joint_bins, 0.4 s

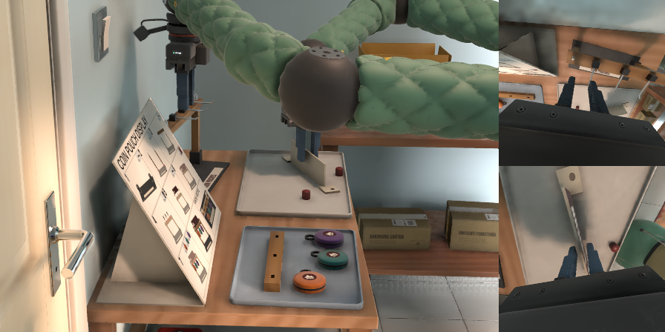R joints 99 53 -102 124 -89 82 -46, 645 -206 49, 0 0 -100, -90 -43 0, 20. L joints 96 18 -84 79 93 -98 57, 882 -50 200, 1 0 -100, -9 -100 0, 26. Torso joints 468. Camera 597 1504 611, 10 -94 -33, -99 -10 1

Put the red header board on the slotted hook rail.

127 128 128 128 127 127 128 0 122 159 127 179 129 131 151 81 129
